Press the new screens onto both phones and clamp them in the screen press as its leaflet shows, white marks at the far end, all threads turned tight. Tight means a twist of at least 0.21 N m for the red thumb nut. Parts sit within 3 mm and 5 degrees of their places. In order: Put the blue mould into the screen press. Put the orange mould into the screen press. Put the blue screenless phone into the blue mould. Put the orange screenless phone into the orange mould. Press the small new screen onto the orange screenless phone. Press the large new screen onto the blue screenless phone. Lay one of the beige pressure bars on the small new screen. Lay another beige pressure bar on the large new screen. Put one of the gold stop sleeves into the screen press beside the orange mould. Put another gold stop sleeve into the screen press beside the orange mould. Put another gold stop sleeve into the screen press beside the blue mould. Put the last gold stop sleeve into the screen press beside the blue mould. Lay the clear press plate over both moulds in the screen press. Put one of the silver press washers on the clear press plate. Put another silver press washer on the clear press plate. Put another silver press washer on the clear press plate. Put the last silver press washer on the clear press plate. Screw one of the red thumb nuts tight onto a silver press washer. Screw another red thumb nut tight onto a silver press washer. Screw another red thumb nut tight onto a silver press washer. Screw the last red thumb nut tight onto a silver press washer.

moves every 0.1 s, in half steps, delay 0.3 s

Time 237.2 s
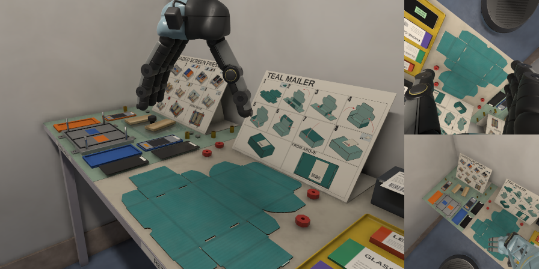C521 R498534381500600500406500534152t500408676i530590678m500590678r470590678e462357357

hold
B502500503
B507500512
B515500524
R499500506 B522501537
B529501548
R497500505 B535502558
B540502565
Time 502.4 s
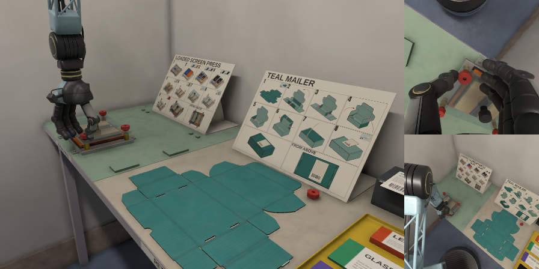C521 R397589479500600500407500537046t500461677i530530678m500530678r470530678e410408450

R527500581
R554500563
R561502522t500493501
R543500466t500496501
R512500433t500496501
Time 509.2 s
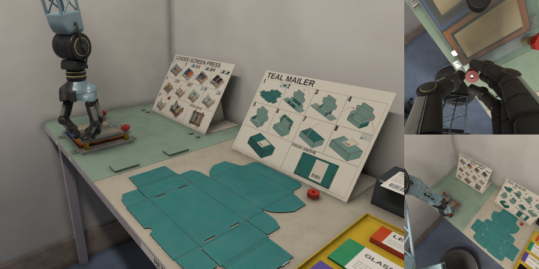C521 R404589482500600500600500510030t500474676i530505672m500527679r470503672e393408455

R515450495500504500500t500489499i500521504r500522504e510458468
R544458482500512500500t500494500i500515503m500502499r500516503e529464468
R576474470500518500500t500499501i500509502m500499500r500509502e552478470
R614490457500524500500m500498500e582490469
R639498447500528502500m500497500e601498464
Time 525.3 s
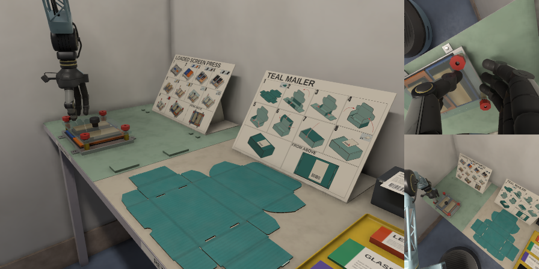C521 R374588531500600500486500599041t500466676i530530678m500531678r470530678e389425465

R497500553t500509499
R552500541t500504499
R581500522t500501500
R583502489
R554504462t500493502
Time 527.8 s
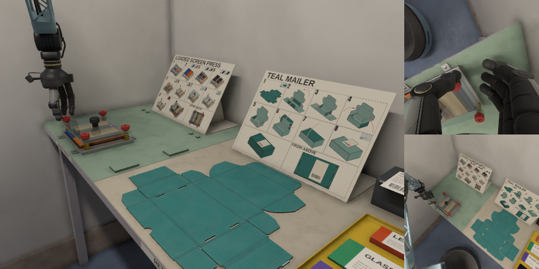C521 R363589536500600500485500599039t500468676i530530678m500531678r470530678e383429467

R499502447t500493501
R451498452t500497500
R421500478t500499500
R410500510
R447500544t500506499e478524512
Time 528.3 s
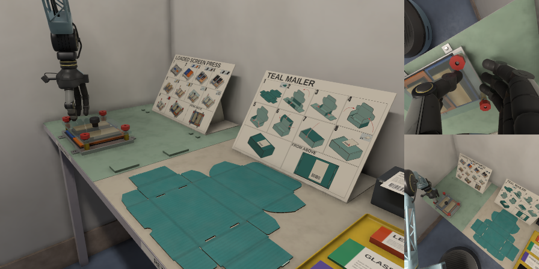C521 R374589531500600500485500599041t500467676i530530678m500531678r470530678e388425465

R498500557t500507499e510534512
R553500547t500503500e540528507
R579500522
R581502488
R555504454t500495501
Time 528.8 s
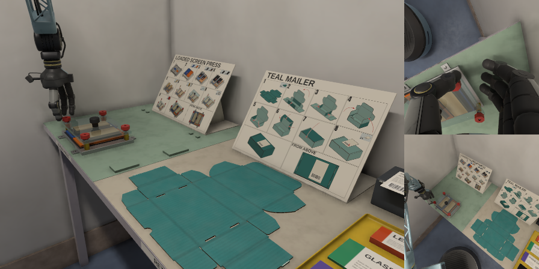C521 R363589536500600500485500599039t500468675i530530678m500531678r470530678e384429467

R500502433t500495501
R459500430
R459502452t500499500
R478502482
hold
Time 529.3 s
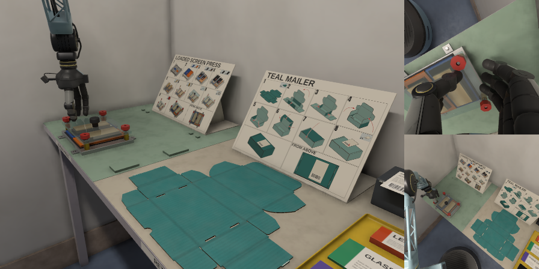C521 R374589529500600500486500599040t500468676i530530678m500531678r470530678e388424464

hold
hold
R465498520
R439496543
R452498559
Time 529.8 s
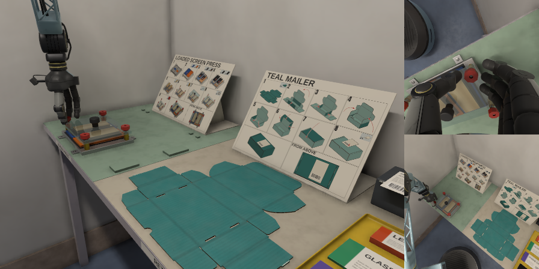C521 R370589525500600500485500599040t500467676i530530678m500531678r470530678e386423464

R495498564
R551500546
R581500522
R583500487
R555502454
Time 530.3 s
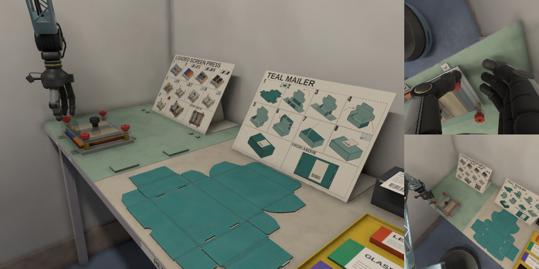C521 R364589538500600500486500599038t500469675i530530678m500531678r470530678e383429467

R500502433t500496501
R459500430t500498500
R459502452t500499500
hold
hold
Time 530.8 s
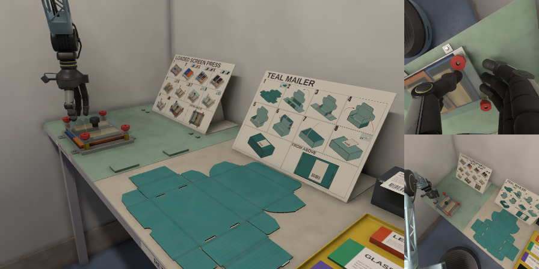C521 R374589529500600500486500599040t500468676i530530678m500531678r470530678e388424464

hold
hold
R498498498
R500500498500498500500t500501500i500499500m500499500r500499500
R498500498500484500500t500505500i500496500m500495500r500496500
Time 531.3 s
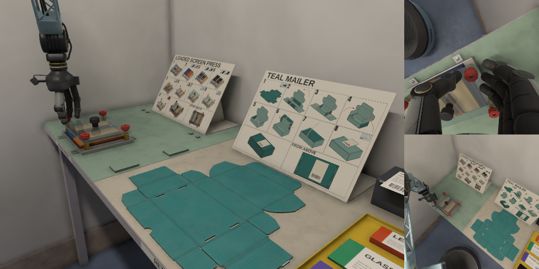C521 R370589525500600500485500599040t500467676i530530678m500531678r470530678e386423464

R496500499500470500500t500508500i500492500m500492500r500492500e522504500
R496500501500476500500t500511500i500490500m500489500r500490500
R500500500t500511500i500489500m500489500r500489500
Rt500502500i500498500m500497500r500498500
Rt500510496i500498499m500495498r500498499
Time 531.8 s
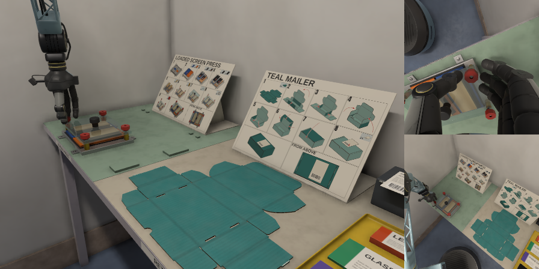C521 R369589525500600500473500596030t500472676i530525678m500525678r470525678e388423464

Rt500521490i500494497m500489495r500494497
R500502500500502500500t500530485i500488495m500484493r500489495
Rt500528487i500490496
Rt500527487i500492497m500479493r500492497
R497498507500502500500t500526488
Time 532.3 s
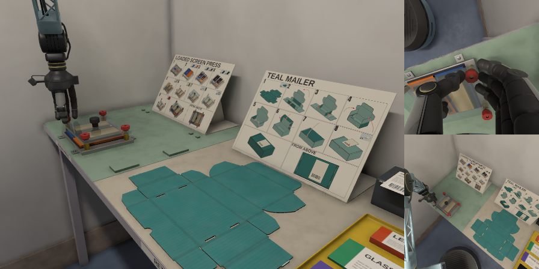C521 R370589524500600500472500596024t500477675i530514675m500524678r470514675e389423464

Rm500477493r500497500
R497498507500502500500i500499500
R497498507500506500500
R497498507500530500500t500525489
R497498509500556500500
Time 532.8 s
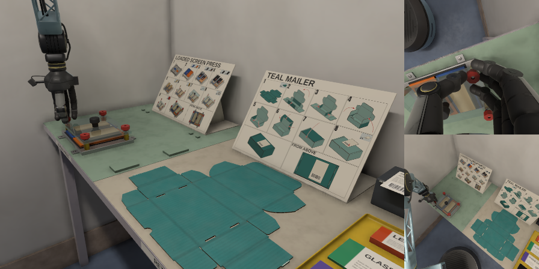C521 R370589524500600500473500596023t500479674i530506672m500525678r470506673e388423464

R497498509500574500500
R499498508500580500500
R499498508500582500500
R501498508500584500500
R501498508500584500500
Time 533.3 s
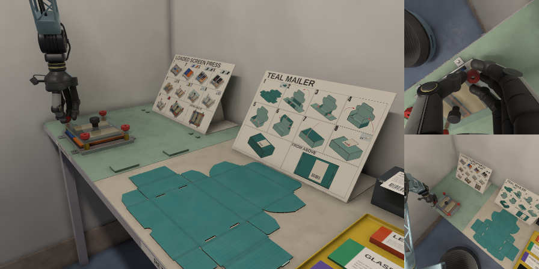C521 R369589524500600500512500599023t500479674i530506673m500526678r470506673e381422464

R503498508500584500500
R505498507500584500500
R505498507500586500500m500475492
R505498507500586500500
R507498507500582500500
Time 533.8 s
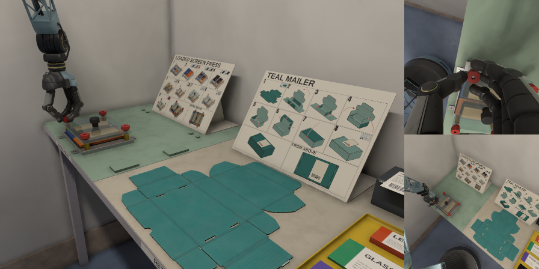C521 R369589524500600500573500568023t500480674i530506673m500526679r470506673e371421464

R507498507500566500500
R509498504500546500500
R509498504500526500500
Rt500524489m500473490
hold
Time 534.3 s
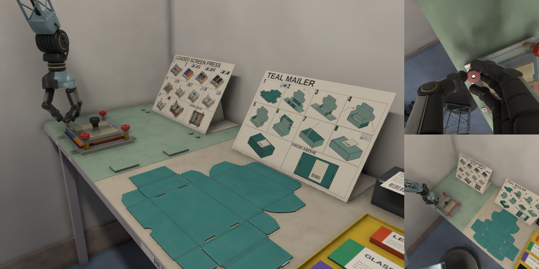C521 R369589524500600500599500513025t500479674i530506673m500528679r470506673e362422464

R508498511502504500500
hold
hold
Rt500512495m500486496
Rt500501500m500499500
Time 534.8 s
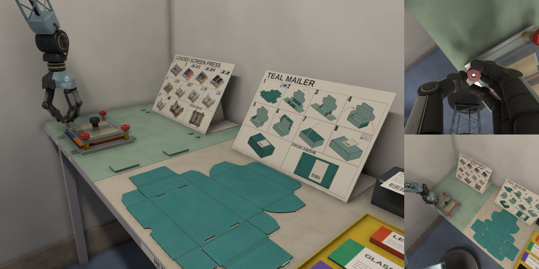C521 R369589524500600499600500505024t500480674i530506673m500527679r470506673e361422464

Rt500499500i500501500m500501500r500501500
R508498509
Rt500501499i500502500m500501500r500502500
Ri500502500m500501500r500502500
R504494501t500498499i500506501m500505500r500506501
R502484500t500493499i500517503m500507499r500517503
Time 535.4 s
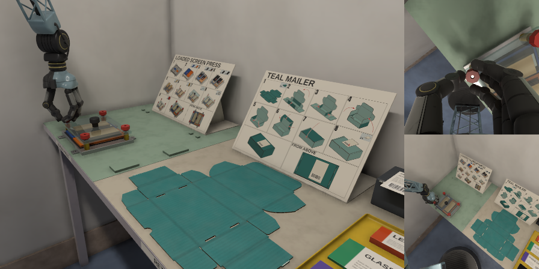C521 R370589525500600500600500505030t500475675i530508673m500528679r470507673e362422464

R488462490t500487500i500522504m500509499r500522504
R471438477t500485500i500522504m500509499r500522504e488444470
R460416469t500486501i500519503m500510500r500519503e480426455
R462404470t500488500i500516501m500511499r500516501
R476410482t500489501i500514501m500511500r500514501
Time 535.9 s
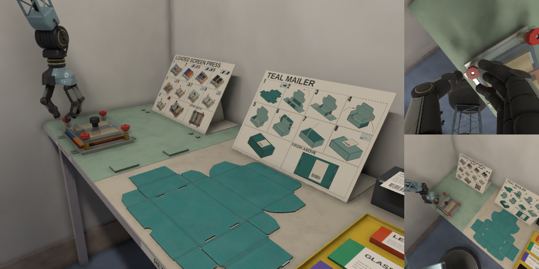C521 R367583523500600500600500504049t500464675i530528676m500537679r470528677e361416461

R493424493i500510500r500510500
R502452500m500503500
R500474500t500498500
R498492500m500498500
hold
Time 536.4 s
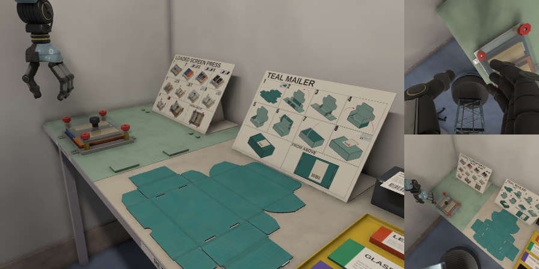C521 R362563519500600501600500504076t500450676i530547678m500550678r470547678e357400450

hold
hold
hold
R505508503500492500500t500503500i500497500m500497500r500496500
R512520508500480500500t500507500i500493500m500493500r500493500
R526546518500456500500t500510500i500490500m500490500r500490500
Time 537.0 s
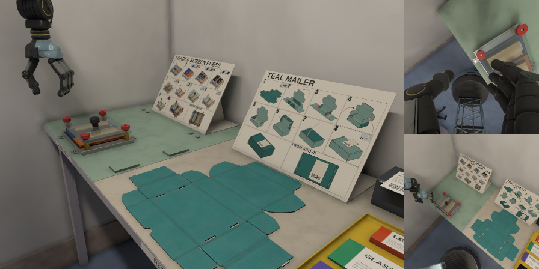C521 R362562519500600500600500504075t500450676i530548678m500548678r470548678e357400450

R537570526500438500500t500512500i500488500m500488500r500489500
R537586526500438500500t500512500i500488500m500488500r500489500
R528582519500452500500t500504499i500498499m500498499r500498499
R514558510502474502500t500514496i500493498m500493498r500492498
R505532503502490502500t500502500i500498500m500497500r500498500
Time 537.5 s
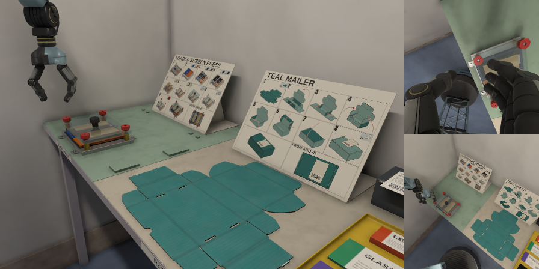C521 R369575524500600499591500541051t500461676i530535678m500535678r470536678e366410458

R502512500t500504499i500498500m500498500r500498500
Rt500512497i500494499m500493499r500494499
Rt500499501i500499501m500499501r500499501
Rt500505500i500497500m500496500r500497500
Rt500494502i500502501m500503501r500502501
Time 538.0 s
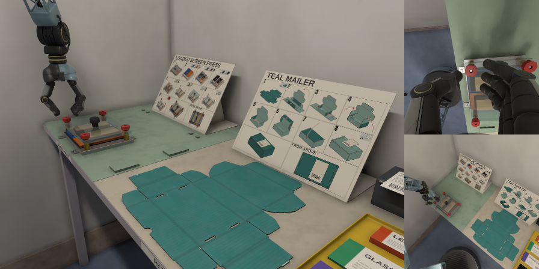C521 R370583525500600500586500552039t500468675i530531677m500531678r470531678e370417462

R500504500m500502500
R498514500
R498522502
R498524502
R500520502
